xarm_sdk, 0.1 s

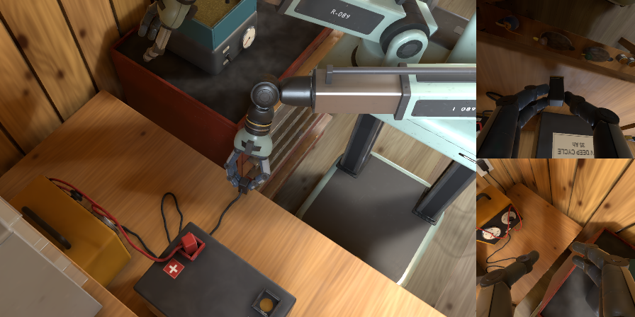R 435 -569 324, 40 -41 -82, -72 -69 0, 50, tips 0 -34 145, 12 33 147, -12 33 147. L 469 -284 56, 47 12 -87, -24 97 0, 18, tips 0 19 145, 12 -17 146, -12 -17 146. Camera 882 12 1030, -40 -31 -86, -60 80 0
right.set_servo_cartesian([435.2, -569.0, 323.8, -180.0, -34.9, -46.1])
right.set_gripper_position(338)
right.move_thumb(0.0, -33.9, 145.4)
right.move_index(11.5, 33.2, 147.0)
right.move_middle(-11.5, 33.3, 147.0)
left.set_servo_cartesian([468.8, -283.9, 56.5, 179.9, 29.1, -166.0])
left.set_gripper_position(124)
left.move_thumb(0.0, 18.6, 144.9)
left.move_index(11.5, -16.8, 146.3)
left.move_middle(-11.5, -16.9, 146.4)

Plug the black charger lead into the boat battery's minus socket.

right.set_servo_cartesian([435.1, -568.8, 323.9, -180.0, -34.9, -46.1])
right.set_gripper_position(339)
right.move_thumb(0.0, -34.5, 146.1)
right.move_index(11.5, 33.3, 147.0)
right.move_middle(-11.5, 33.4, 146.9)
left.set_servo_cartesian([482.8, -258.7, 111.7, 179.6, 29.4, -167.1])
left.set_gripper_position(24)
left.move_thumb(0.0, 0.6, 137.8)
left.move_index(11.5, -2.8, 141.3)
left.move_middle(-11.5, -2.9, 141.3)
